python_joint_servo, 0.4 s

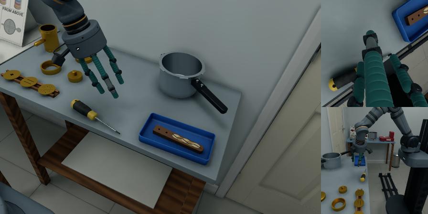R joints -53 43 30 107 -47 52 5, 543 84 110, 13 -37 -92, 27 -88 39, 62. Torso joints 720. Base. Camera 66 -242 592, 68 23 -69, 41 -91 10
arm.servo_j([-0.932, 0.742, 0.522, 1.872, -0.823, 0.906, 0.084])
arm.gripper.move(0.062)
torso.move(0.720)
base.move(0.000, 0.000, 0.000)

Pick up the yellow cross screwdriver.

arm.servo_j([-0.909, 0.332, 0.888, 1.423, -1.027, 1.593, -0.293])
